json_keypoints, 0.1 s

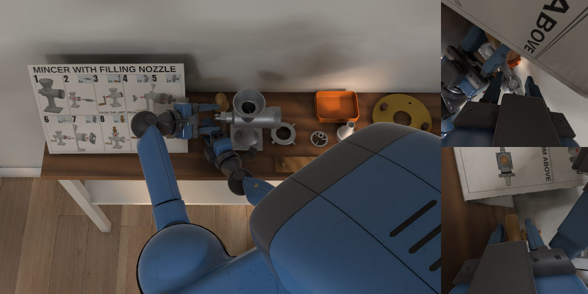R 595 85 45, 93 24 -27, 29 -6 96, 45. L 582 66 137, 18 -85 -50, 80 -17 58, 50. Base. Camera -56 197 1424, 39 -9 -92, -21 -98 1
{"right": {"points": [482.6, 55.7, 77.4, 585.1, 86.7, 14.2, 604.0, 82.8, 76.8]}, "left": {"points": [560.5, 167.5, 196.7, 610.1, 59.9, 157.0, 554.3, 71.7, 116.7]}, "base": [0.0, 0.0, 0.000]}

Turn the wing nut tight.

{"right": {"points": [482.8, 55.8, 77.3, 591.1, 85.7, 33.2, 598.5, 84.2, 57.6]}, "left": {"points": [561.7, 167.7, 196.4, 594.4, 63.2, 145.1, 570.6, 68.5, 127.9]}, "base": [0.1, 0.0, 0.000]}
